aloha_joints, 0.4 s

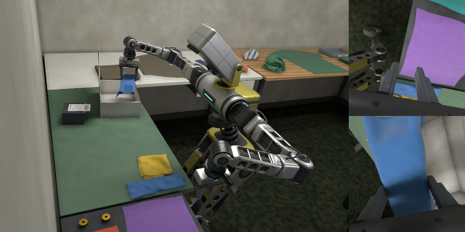R joints 98 88 -80 94 -85 107 -64, 354 -500 199, 1 5 -100, 94 -33 0, 71. L joints 131 93 -118 109 -78 100 -72, 329 423 164, 0 -17 -99, 100 -1 0, 31. Torso joints 356. Base. Camera 790 1038 895, -38 -78 -50, -92 38 11
[2.292, 1.632, -2.058, 1.909, -1.362, 1.753, -1.249, 0.28, 1.714, 1.543, -1.396, 1.644, -1.491, 1.868, -1.115, 0.64, 0.356, 0.000, 0.000, 0.000]

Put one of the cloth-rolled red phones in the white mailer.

[2.292, 1.632, -2.058, 1.908, -1.363, 1.753, -1.250, 0.28, 1.669, 1.545, -1.406, 1.508, -1.536, 1.830, -1.427, 0.59, 0.356, 0.000, 0.000, 0.000]
